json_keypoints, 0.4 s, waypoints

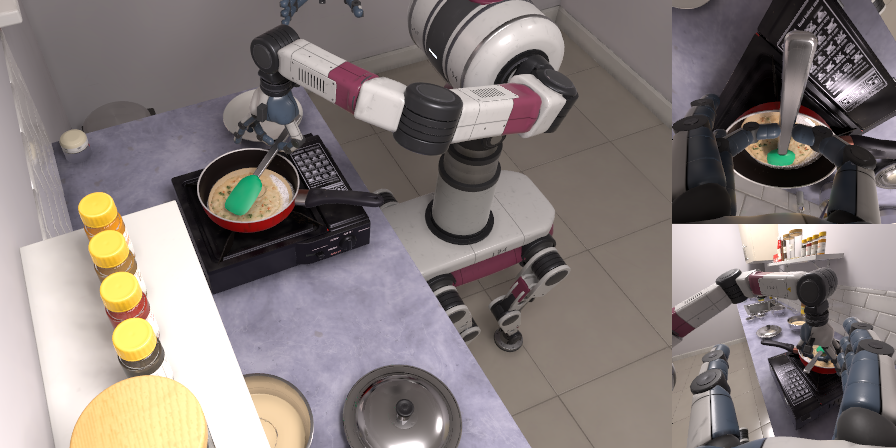R 408 -88 377, 40 91 -7, 92 -40 0, 126, tips 0 -75 145, 23 74 147, 0 74 147, -23 74 147. L 572 45 181, 9 1 -100, -58 81 -4, 11, tips 0 17 129, 23 -78 145, 0 -11 131, -23 -78 145. Camera 867 1054 1176, -25 -59 -77, -92 40 0
{"right": {"points": [359.8, -197.5, 385.9, 340.7, -58.6, 377.2, 474.6, -116.9, 377.7], "thumb": [0.0, -75.3, 145.1], "index": [23.0, 73.6, 146.7], "middle": [0.0, 73.6, 146.7], "ring": [-23.0, 73.6, 146.7]}, "left": {"points": [560.2, 43.6, 300.1, 562.6, 57.9, 179.9, 580.5, 32.7, 181.3], "thumb": [0.0, 17.4, 129.2], "index": [23.0, -78.3, 145.1], "middle": [0.0, -11.2, 130.6], "ring": [-23.0, -77.5, 144.9]}}

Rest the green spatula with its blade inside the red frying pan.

{"right": {"points": [359.3, -197.7, 385.9, 340.1, -58.8, 377.2, 474.1, -117.1, 377.8]}, "left": {"points": [562.9, 45.8, 290.2, 567.0, 53.7, 170.1, 578.5, 37.4, 171.1], "thumb": [0.0, -1.5, 115.9], "index": [23.0, -78.8, 145.1], "middle": [0.0, 17.6, 106.7]}}
